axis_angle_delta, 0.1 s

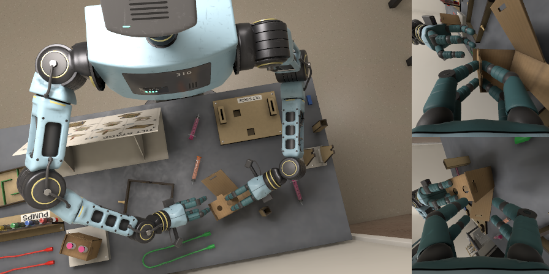R 403 29 893, -23 77 -59, -4 -62 -79, 39, tips 19 -28 131, 19 28 130, -19 27 131, -19 -28 131. L 407 135 899, 32 -82 -47, -19 43 -88, 0, tips 19 6 130, 19 -8 130, -19 -8 130, -19 6 131. Base. Camera 446 44 2101, -21 3 -98, 13 99 0

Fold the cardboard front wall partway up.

right position: 1.8 1.0 -0.5; rotation: -0.98 0.14 -0.13 7.6; gripper: 4.0; thumb: 0.0 0.0 0.0; index: 0.0 0.0 0.0; middle: 0.0 -0.1 0.0; ring: 0.0 0.0 0.0
left position: 0.0 0.0 0.0; rotation: 0.68 -0.73 0.03 0.2; thumb: 0.0 -1.1 -0.5; index: 0.0 2.1 -1.2; middle: 0.0 1.9 -1.0; ring: 0.0 -2.3 -1.4
base: 0.0 0.0 0.0
